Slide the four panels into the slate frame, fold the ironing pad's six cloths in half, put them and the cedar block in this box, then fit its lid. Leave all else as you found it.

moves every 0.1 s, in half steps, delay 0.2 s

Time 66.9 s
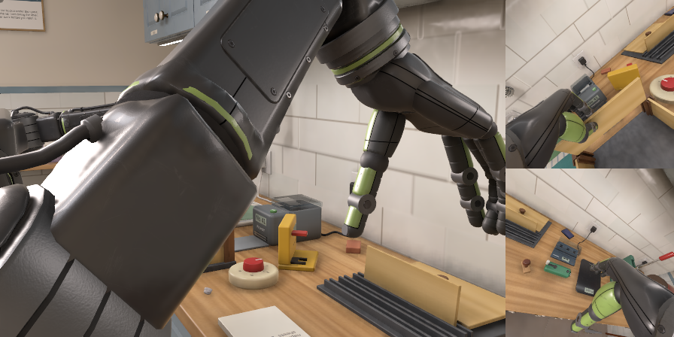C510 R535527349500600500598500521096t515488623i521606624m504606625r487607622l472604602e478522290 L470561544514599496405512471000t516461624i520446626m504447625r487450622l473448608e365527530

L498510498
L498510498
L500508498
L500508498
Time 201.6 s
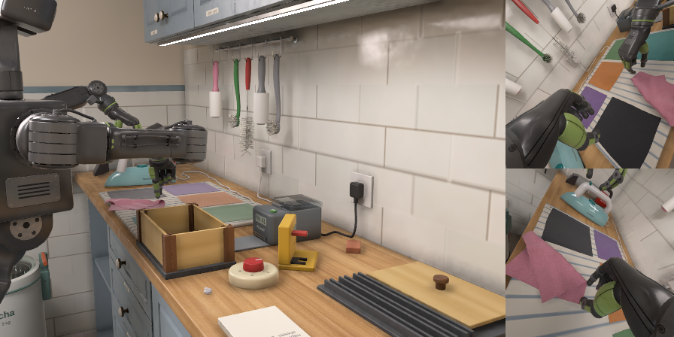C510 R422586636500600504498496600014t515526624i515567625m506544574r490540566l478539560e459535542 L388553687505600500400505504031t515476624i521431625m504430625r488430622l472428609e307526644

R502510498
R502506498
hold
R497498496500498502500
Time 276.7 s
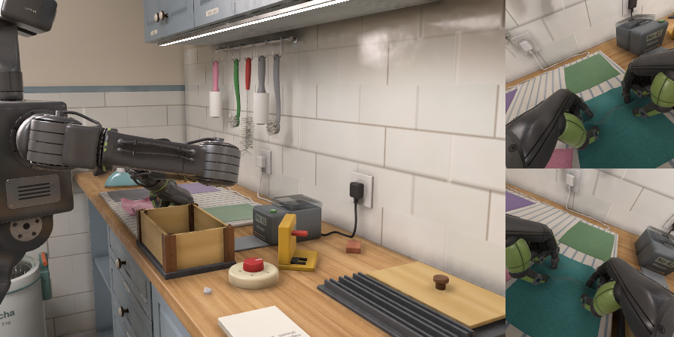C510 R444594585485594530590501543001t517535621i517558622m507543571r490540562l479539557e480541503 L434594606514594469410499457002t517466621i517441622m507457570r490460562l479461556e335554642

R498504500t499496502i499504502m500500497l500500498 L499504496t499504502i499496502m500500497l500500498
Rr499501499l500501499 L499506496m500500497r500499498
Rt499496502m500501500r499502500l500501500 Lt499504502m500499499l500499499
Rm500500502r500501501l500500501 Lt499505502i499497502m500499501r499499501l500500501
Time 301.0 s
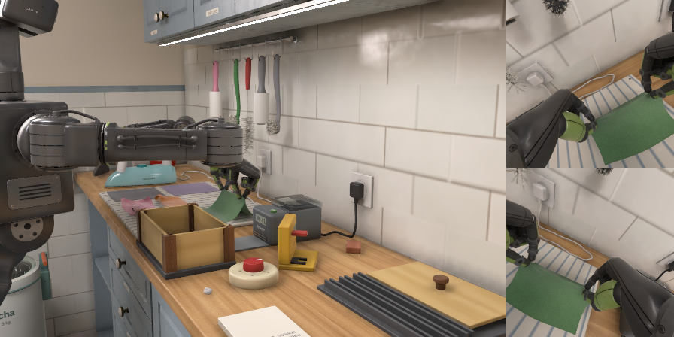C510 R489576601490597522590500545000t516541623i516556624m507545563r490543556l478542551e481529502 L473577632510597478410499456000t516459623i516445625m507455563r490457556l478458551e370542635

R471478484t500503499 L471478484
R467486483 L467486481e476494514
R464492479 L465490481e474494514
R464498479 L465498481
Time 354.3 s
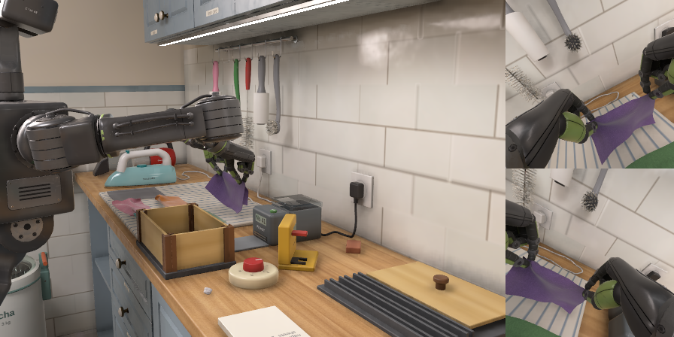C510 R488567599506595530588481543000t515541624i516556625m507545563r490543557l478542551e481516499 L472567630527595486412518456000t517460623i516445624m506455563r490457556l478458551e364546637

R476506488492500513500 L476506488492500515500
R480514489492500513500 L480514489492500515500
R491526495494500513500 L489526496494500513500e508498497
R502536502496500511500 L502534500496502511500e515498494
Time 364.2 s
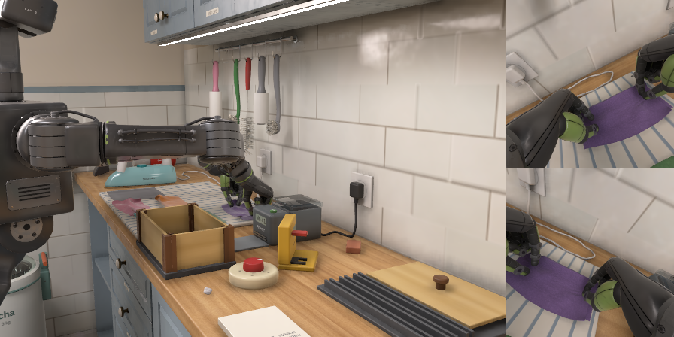C510 R499593605488596525590499544000t516541623i517552624m506544569r490540561l479540556e480529507 L483593634511596475410499456000t516464625i516442626m506456575r490460566l479461560e379549626

Rt499501500i500499500m500500497r500501498l500500498 L498498498
Ri500499500l500501499
Rr499502500 Lt499498499
Lt499500499
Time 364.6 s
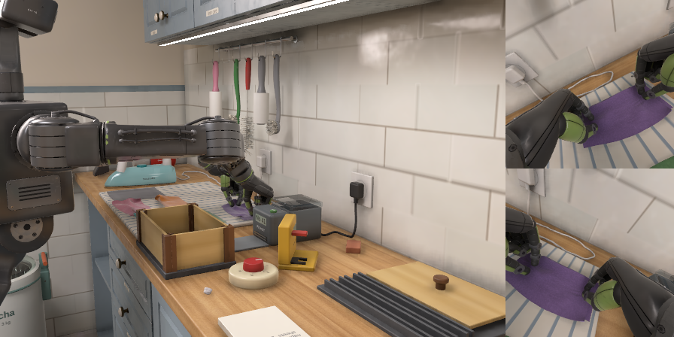C510 R499593606488596525590499544000t516540623i517553624m506544566r490541559l479540553e480529507 L483593634511596475410499456000t515462624i516442626m506456575r490460566l479461560e379549627

hold
Rm500500501 Lt500507500i500495500
Rt499498500i499503500m500500502r500500502l500500502 Lt500507501i499494500
Rt499493501i499508501m500498504r500499505 Lt501506501i499494499
Rt499490501i499510501m500498505r500500504l501499505 Li499497500
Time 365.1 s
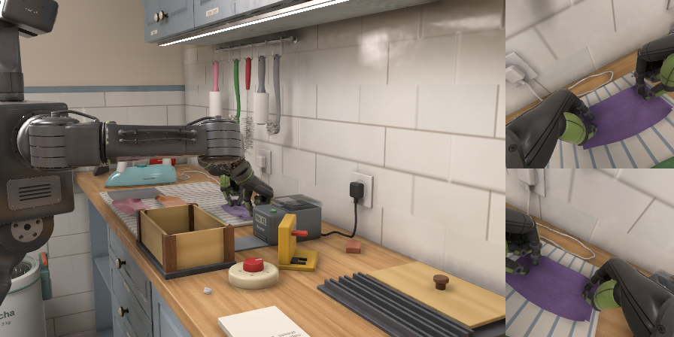C510 R499593606488596525590499544000t516540623i516554624m506544568r490542560l478541555e480529507 L483593634512596475410500456005t514467624i515438625m506456575r490460566l479461560e379549627

Rt499490501i499509501r500500502l501499504 Lt501503501
Rt499490501i499508501m500500502r500500502l500499503 Lt500501501i500498501
Rt499491501m500501502 Lt500495499i500503499m500500499r500500499
Rt499493501i498506501 Lt500490498i501508498m500500497r500500497l500500497
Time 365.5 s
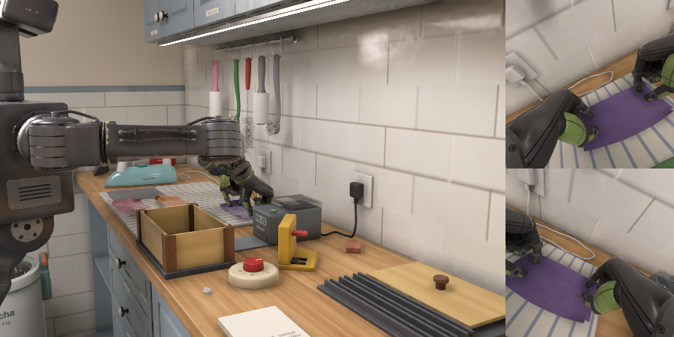C510 R499593606488596525590499544004t515533624i516561625m506542572r490541564l479539559e480529507 L483593634512596475410500456008t515469624i515436625m506456575r490460566l479461560e379549627

Rt499494501r500499501 Lt501493498i501506498
Rt500501500i500501500m500501501 Lt500506501i500497501m500500501r500500501l500500501
Rt501509498i501493498m500501499r500500499l501500498 Li499495502l500500502
Rt501515496i502487496m500500497r500500497
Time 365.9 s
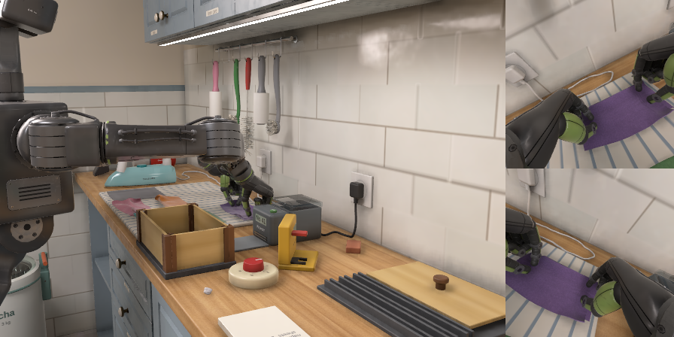C510 R499593605488596525590499544008t515530624i516562624m507543574r490540566l478539559e480529507 L483593634512596475410499456003t515465623i516439625m506456573r490460565l479461558e379549627

Rt501516495i502487496l501501497
Rt501509497i501493498m500500497r500500497
Rt500505499i500497499m500500497r500500497l501500498 Lt500503501
Rt500500501i500501501m500500497l500500498 L496494499i500499500
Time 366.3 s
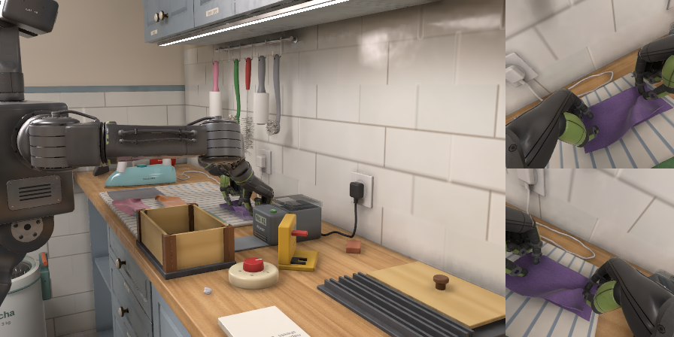C510 R499593605488596525590499544000t516540622i517554622m507543570r490541562l479540556e480529507 L484593634512596475410499456007t515468624i515437626m506456574r490460566l479461559e379549627

R498492498t500499501i500502501m500500497r500500497l500500498 L496486499
R498488498t500498501i500502501m500500497l500501498 L494470499
R496484499t499498501i499503501m500501499r500501499 L490454500t500499500
R494480499t499491502i498508502m500500505r500500505l500500504 L477450506502500500500i500501500
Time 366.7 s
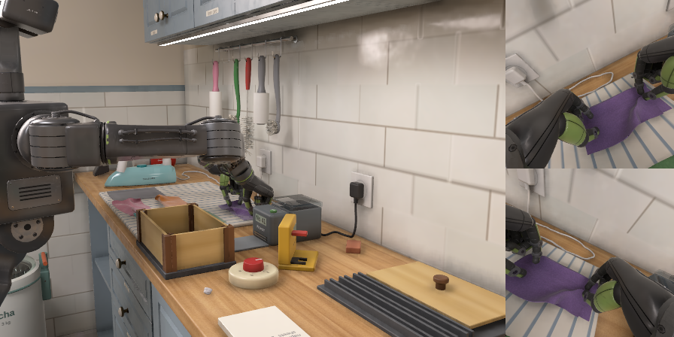C510 R499592605488596525590499544000t516539623i517555623m507544566r490540559l479540554e480529507 L483590634512596475410499456009t515471625i515437626m506456574r490460566l479461559e379548627

R494476499m500501505r500500505 L454460519508498499500
R496482499m499500504r500500504 L460480518
Rm499500502r500500502l500500502 L481494507
Rm500500502r500500502
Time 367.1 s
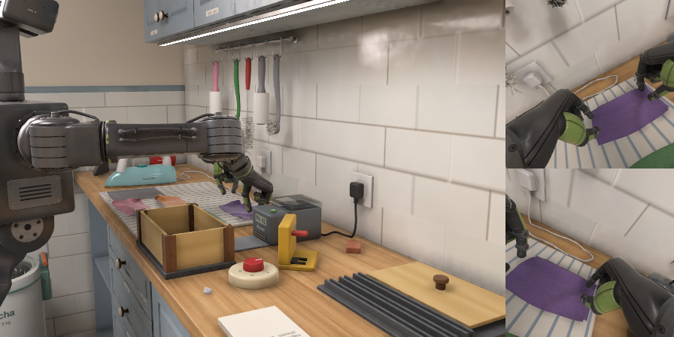C510 R499588605488596525590499544008t515531625i515563625m507544571r490541564l478540557e480527506 L477582637513597479411502455008t515470625i515437626m506456574r490460566l479461559e372546633

Rm500500502
Rm500500502l501499501
hold
Rt500494500i500506500 L494496501t500494500i501505500
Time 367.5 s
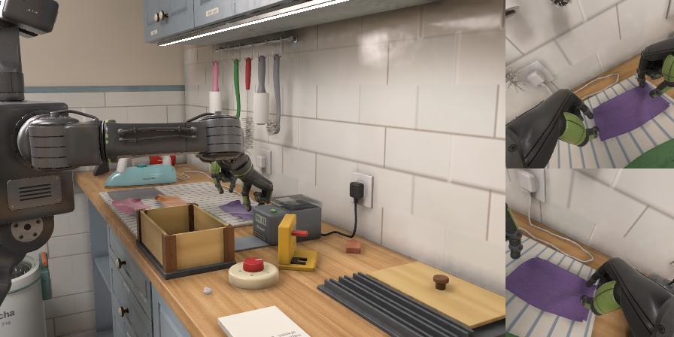C510 R499588605488596525590499544008t515530625i515563625m506544573r490541565l478540559e480527506 L477583637512597479411501455008t515470625i515437626m506456574r490460566l479461559e372546633

R498494498t500488500i500511500 L486496504502500500500t500493498i500505498
R498490498t500495500i500505500 L477496510504500499500t500495500i500504500
R496486499t500498500i500502500 L462496518506498497500t500494498i500505498m500500499r500500499
R494484499t501504500i500497500 L450496526510498496500t500500501i500501501m499500500r499500500
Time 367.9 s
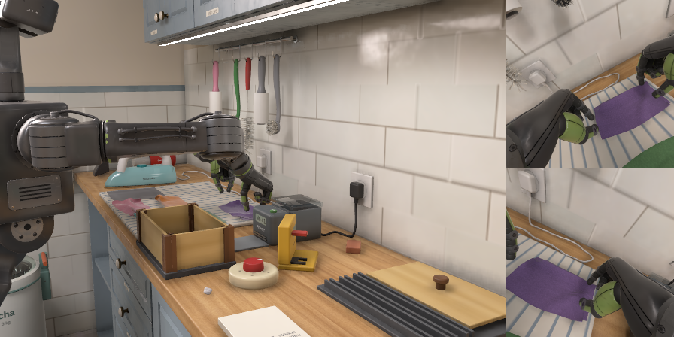C510 R499588605488596525590499544021t515522625i515571626m506544574r490541566l479539559e480527506 L474582638512597480411502455000t515464624i516442625m506456574r490460566l479461559e370546634

R491480497t500508499i500495499 L437494534512500496500t500495499i500504499m500500499r500500499
R490480500t500506500i500495500 L429492538512500496500t500501500i500498500m500500501r500500501
R488480502i500496500 L425492540514498496500t500502500i500498500
R486482502t500501500i500499500 L425492540514498496500
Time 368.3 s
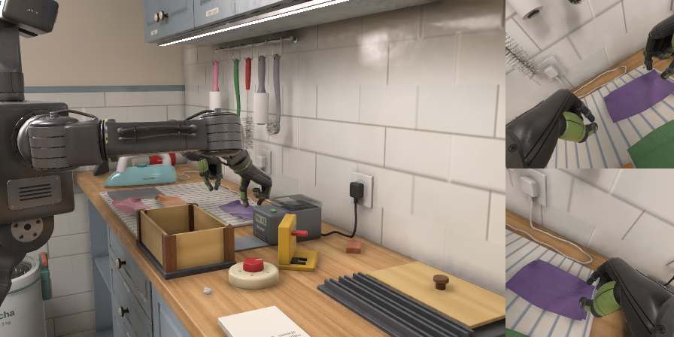C510 R497584605488596525590499544011t515529624i515566625m506544574r490541566l479539559e480525505 L460581647516598490411510455000t515461624i516445624m506456574r490460566l479461559e356548640

R484486503t500499500 L425494540514498496500e426494518
R483488505t500497500i500502500 L427494540512498498500i500500501
R481490507 L427492540512498498500
R481490507498500498500t500497500i499503500 L427492540514498496500
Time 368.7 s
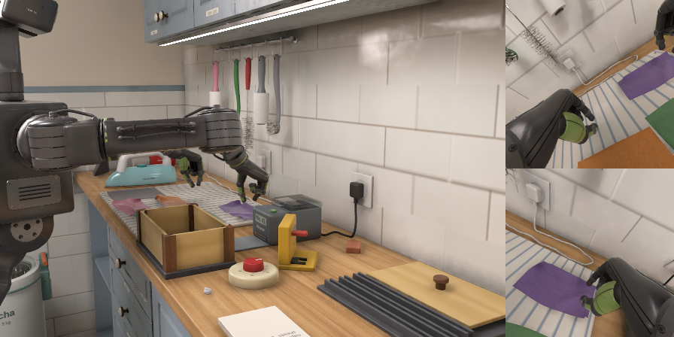C510 R494581606488596525590499544012t515528625i516566625m506544574r490541566l479539559e480523506 L446580656519598499412516454000t515463624i516443625m506456575r490460566l479461559e339547644

R481490507i499502500 L427494538514500496500
R481490507t500497500i499503500 L427494538514500498500
R479492507i500502500 L427492540514498496500
R479492507t500497500i500503500 L429492538514498496500
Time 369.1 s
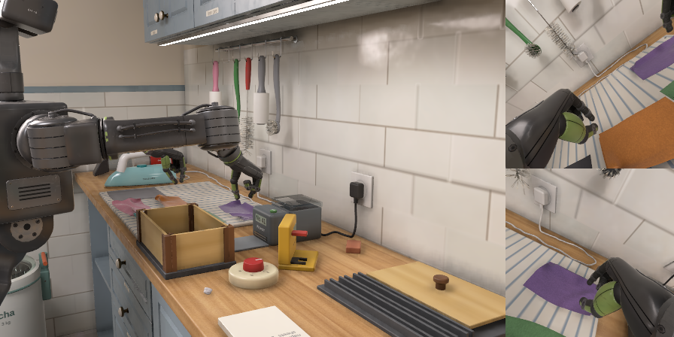C510 R490580608489596524590499544017t515525625i515569625m506544574r490541566l479539559e479522509 L430579665521597509413523456000t515463624i516443626m506456575r490460566l478461559e322546644

R481492507 L429494538514498496500
R481492507498500500500t500497500i500503500 L429494538512498496500
R479492507 L429494538512498496500
R481490507t500497500i500503500 L433500537512498498500
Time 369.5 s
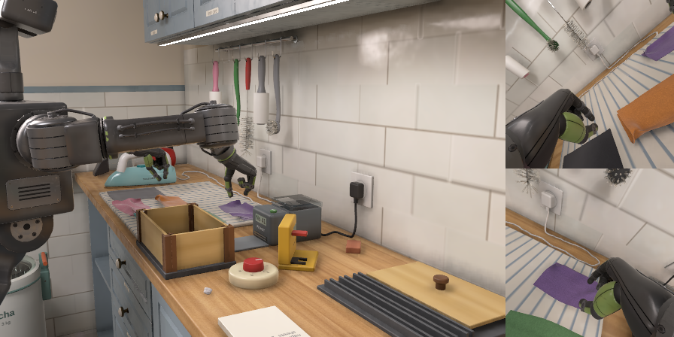C510 R485578611489597523590499544022t515522625i515573625m506544574r490541566l479539559e478521512 L413578676525595520415532457000t515463624i516443626m506456575r490460566l479461559e306542642

R481492507 L441520534510500498500
R481492507t500497500i500502500 L452536530506500499500
R483492507500500498500 L467546523
R486494504i500501500 L480546515
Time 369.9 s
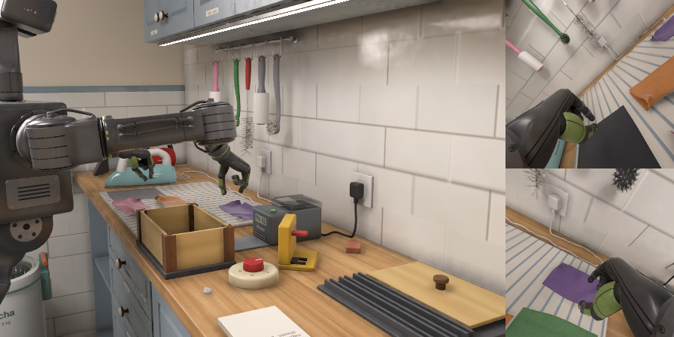C510 R482577613489597523590500544026t515519625i515575625m506544574r490541566l479539559e477521514 L401582683526593526416535459000t515463624i516443626m506456575r490460566l479461559e296539638

R490496502 L489536508
R494496499 L494524501
hold
L499502496
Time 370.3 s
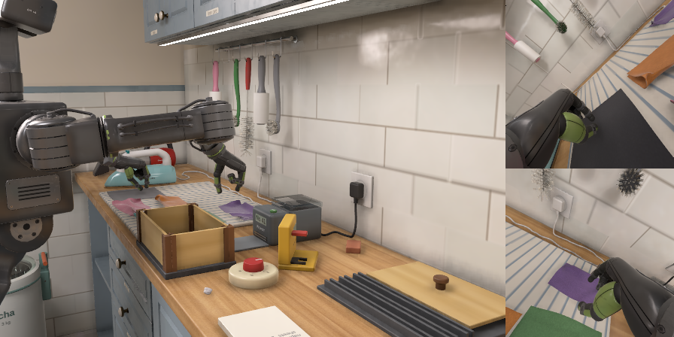C510 R479576614490597523590499544027t515518625i515576625m506544574r490541566l479539559e477520516 L398591686526593526416535458000t515463624i516443626m506456575r490460566l478461559e295541637

hold
hold
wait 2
L501496496
R501498496
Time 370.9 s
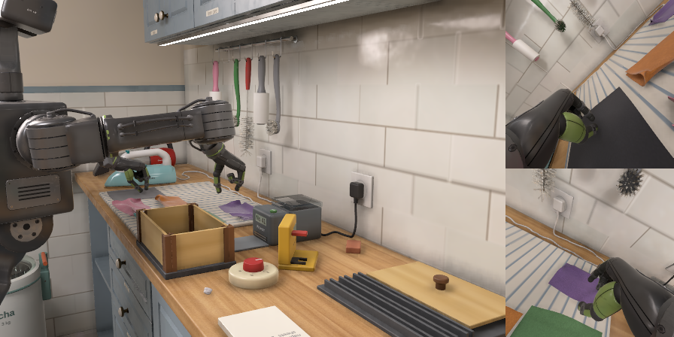C510 R479576614490597523590499544027t515518625i515576625m506544574r490541566l479539559e477520516 L398592686526593526416535458000t515463624i516443626m506456575r490460566l479461559e295541637

hold
L502496498
R499498496
hold
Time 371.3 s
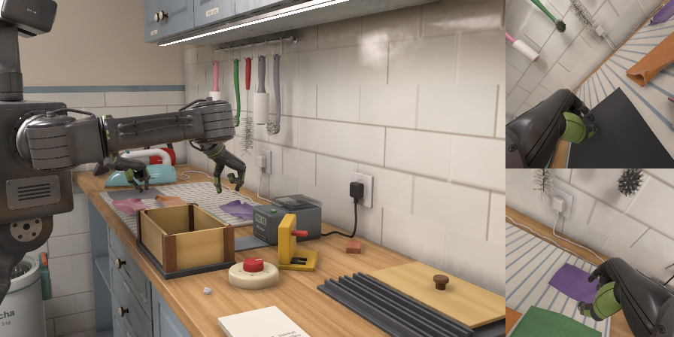C510 R480576614490597523590499544027t515518625i515576625m506544574r490541566l479539559e477520516 L399591686526593526416535458000t515463624i516443626m506456575r490460566l478461559e295541638

L499498496
L499502496
L499504496
L500506498
L500504498
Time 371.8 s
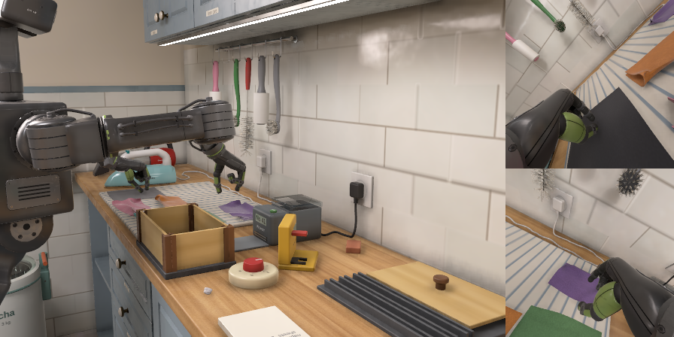C510 R479576614490597523590499544027t515518625i515576625m506544574r490541566l479539559e477520516 L399592686526593526416535458000t515463624i516443626m506456575r490460566l479461559e295541638

L499502496
L499502496
Lt500501501
L504502499
L511502502t500502501
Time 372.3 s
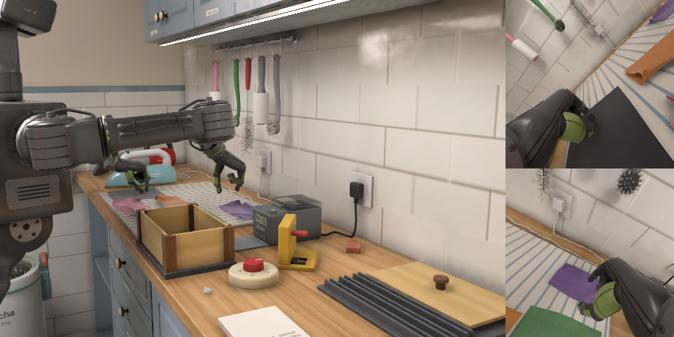C510 R479576614490597523590499544027t515518625i515576625m506544574r490541566l479539559e477520516 L399593686526593526416535458000t515462624i516443626m506456575r490460566l479461559e295542638

L519502507
L526502510
L532502513
L539502518t501503501
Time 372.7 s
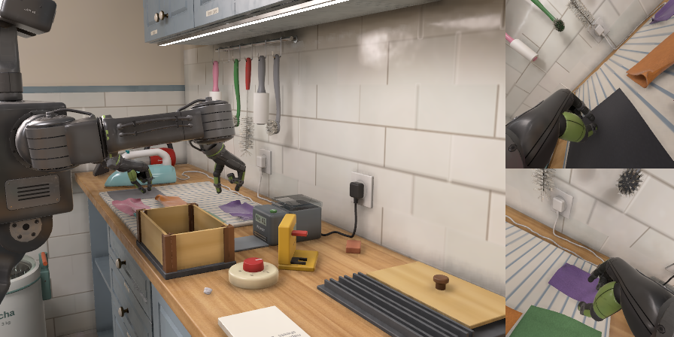C510 R479576614490597523590499544027t515518625i515576625m506544574r490541566l479539559e477520516 L402593688526593526416535458000t515462624i516443626m506456575r490460566l479461559e299543639

L544502519
L546502519
L546504519
L546504521t501502500
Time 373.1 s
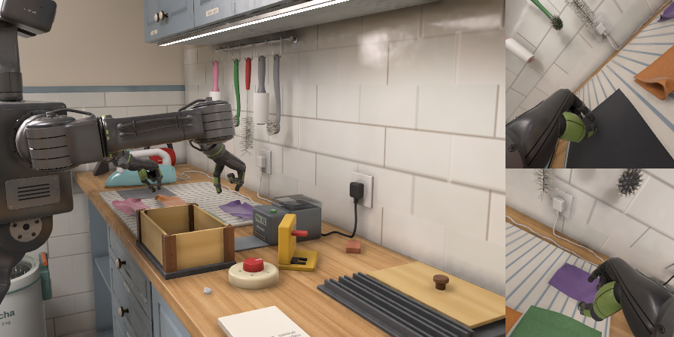C510 R479576614490597523590499544027t515518625i515576625m506544574r490541566l479539559e477520516 L412592693526593526416535458000t515463625i516443626m506456575r490460566l479461559e308547641

L546504521
L546502521
L546502519
L546502519
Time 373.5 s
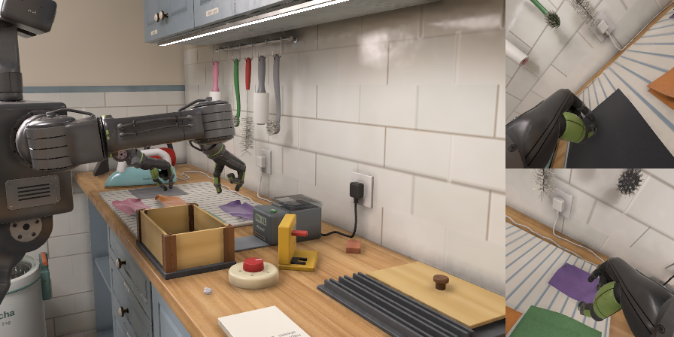C510 R479576614490597523590499544027t515518625i515576625m506544574r490541566l479539559e477520516 L422592698526593526416535458000t515464624i516443626m506456575r490460566l478461559e319549643

L546502519
L546502519
L546502519
L546502519
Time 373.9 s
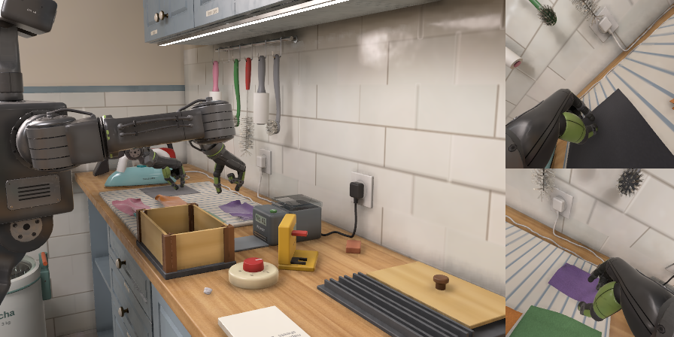C510 R479576614490597523590499544027t515518625i515576625m506544574r490541566l479539559e477520516 L431592702526593526416535458000t515464624i516443626m506456575r490460566l478461559e331550644

L546502521
L546502521t502501501
L541502518
L534502513
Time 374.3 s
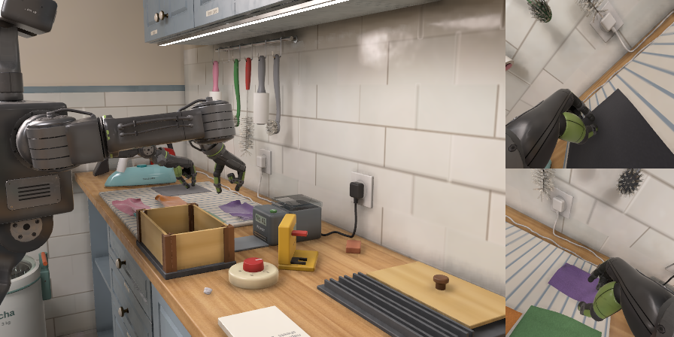C510 R479576614490597523590499544027t515518625i515576625m506544574r490541566l479539559e477520516 L441592707526593525416535458000t515464624i516443626m506456575r490460566l478461559e345550642

L526502510
L519502507t501501500
L512502502t500501500
hold
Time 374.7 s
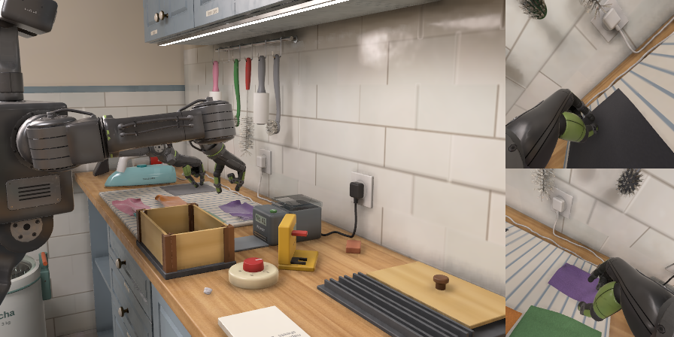C510 R479576614490597523590499544027t515518625i515576625m506544574r490541566l479539559e477520516 L447592710526593526416535458000t516463625i516443626m506456575r490460566l479461559e356549640

hold
L497496496
L497496494
L499494492
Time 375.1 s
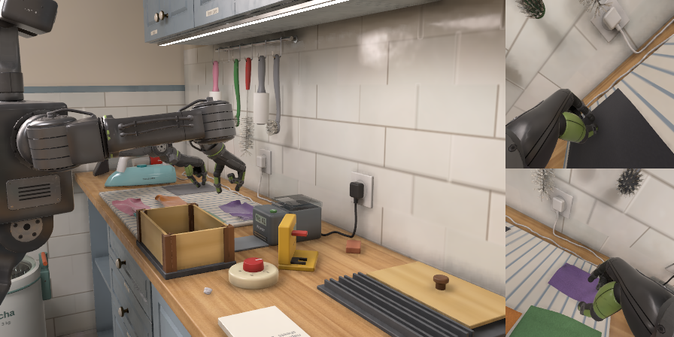C510 R480576614490597523590499544027t515518625i515576625m506544574r490541566l479539559e477520516 L448592710526593526416535458000t516464624i516443626m506456575r490460566l479461559e357549639

L498488490
L496482486
L495482481498502498500t500499500
L494486473493502497500
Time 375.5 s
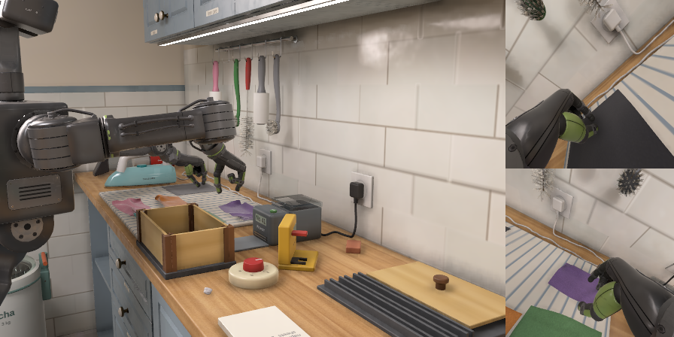C510 R480576614490597523590499544027t515518625i515576625m506544574r490541566l479539559e477520516 L448591709526593526416535458000t516464625i516443626m506456575r490460566l479461559e355548640

L495492468491502497500
L493494471492504499500t499500500
L493494469489504498500
L493496469491504497500
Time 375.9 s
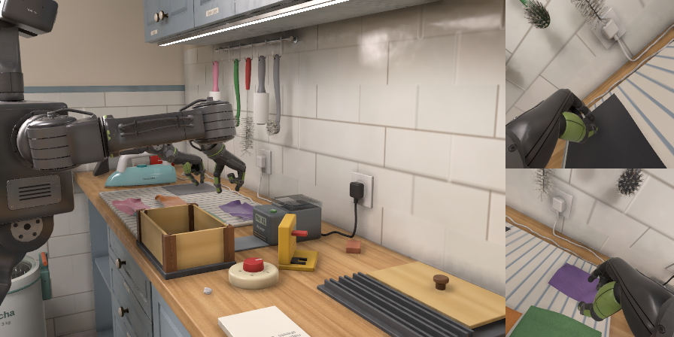C510 R480576614490597523590499544027t515518625i515576625m506544574r490541566l479539559e477520516 L446589703528594519416534458000t515463625i516443626m506456575r490460566l479461559e349549642

L496502474494502499500
L497506480
L497506484
L498506490
